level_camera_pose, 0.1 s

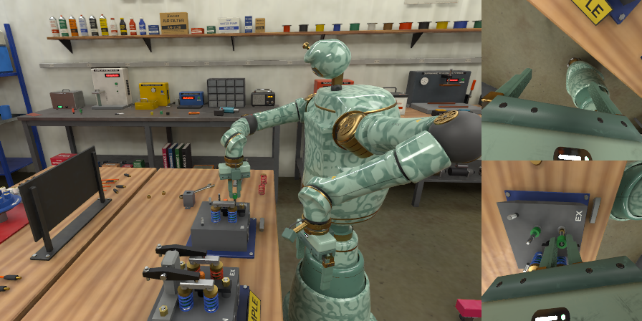R -30 501 991, 0 100 0, 98 0 18, 18. L 176 525 611, 0 100 0, -31 -1 95, 110. Base. Camera 661, 0 35 94, 100 1 0
R493625498500600500598500518018 L544631403500600500469499595110 B500500500

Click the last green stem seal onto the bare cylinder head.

R493630498500600500598500518000
